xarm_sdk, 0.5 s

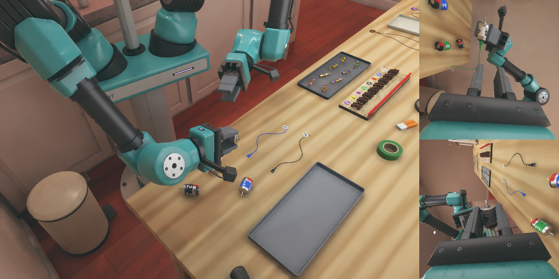R 639 32 901, -19 94 -28, 29 -22 -93, 27. L 527 95 938, 62 -76 -20, 2 -23 97, 24. Camera 1091 -230 1445, -63 29 -72, 48 88 -6
right.set_servo_cartesian([639.2, 32.3, 900.6, -106.8, -13.2, 15.4])
right.set_gripper_position(241)
left.set_servo_cartesian([526.9, 95.0, 938.4, 101.5, -7.4, 37.5])
left.set_gripper_position(216)

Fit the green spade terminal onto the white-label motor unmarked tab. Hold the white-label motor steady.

right.set_servo_cartesian([652.1, -0.4, 944.8, -120.3, -20.2, 3.8])
right.set_gripper_position(5)
left.set_servo_cartesian([527.3, 95.9, 940.1, 101.5, -7.4, 37.4])
